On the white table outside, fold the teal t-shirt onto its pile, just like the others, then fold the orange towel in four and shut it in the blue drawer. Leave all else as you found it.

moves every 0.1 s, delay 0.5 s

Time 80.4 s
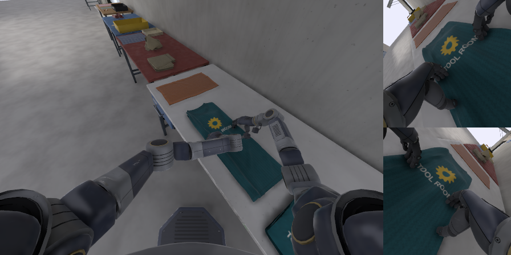C552 R577665372500600501429499570069t515504624i521589625m504589625r488590622l473591609e590610280 L538665347500600501533501406070t515496624i521411625m504411625r487410622l472409608e472600298 E500552

Rt500505500i500495500m500495500r500495500l499508498 Lt500495500i500505500m500504500r500505500l500504500
Rt500505500i500495500m500495500r500495500 Lt500495500i500505500m500504500r500505500l500504500
Rt500505500i500495500m500495500r500495500 Lt500495500i500505500m500504500r500505500l500504500
Rt500505500i500495500m500495500r500495500 Lt501495500i500505500m500504501r500505500l500504500
Rt500505500i500495500m500495500r500495500 Lt501495500i500505500m500504501r500505500l500504500
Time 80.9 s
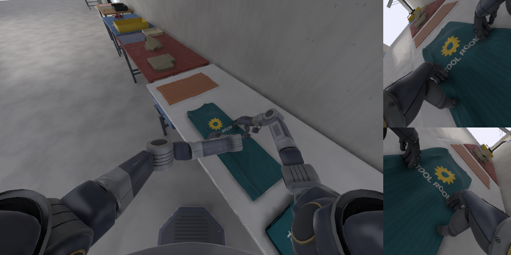C552 R577665372500600501429499570060t515508624i521583625m504583625r488583622l473582611e590610280 L538665347500600501533501406059t515491624i521418625m504417625r488416622l472417609e472600298 E500552

Rt501505500i500495500m500495500r500495500 Lt501495500i500504500m500504500r500506500l500505500
Rt501505500i500495500m500495500r500495500 Lt500495500i500505500m500505500r500506500l500505500
Ri500495500m500495500r500495500 Lt500495500m500505500r500506500l500505500
Rt500505500i500495500m500495500r500494500 Lt500495500i500505500r500506500l501505500
Ri500494500m500495500r500494500 Lt500495500i500505500m500504500r500506500l501505500
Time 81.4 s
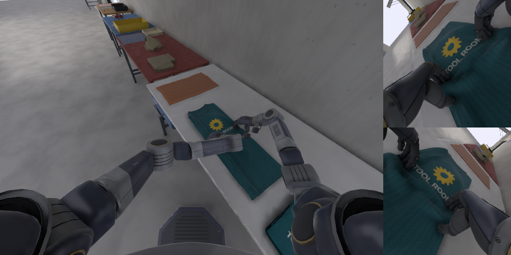C552 R577665372500600501429500570048t514513624i521576625m504576625r488575622l472590609e590610280 L538665347500600501533501406048t514487624i521424625m504424625r488424622l472424609e472600298 E500552

Rt500505500i500494500m500495500r500494500 Lt500495500m500504500r500506500l500506500
Rt500505500i500494500m500495500r500494500 Lt500494500i499505500m500504500r500506500l500505500
Rt500505500i500494500m500495500r500494500 Lt500494500i499505500m500504501r500506500l500505500
Rt500505500i500494500m500495500r500494500 Lt500494500i500505500m500504501r500506499l500506500
Rt500506500i500493500m500495500r500494499 Lt500493500i500506500m500504500r500506499l500506500
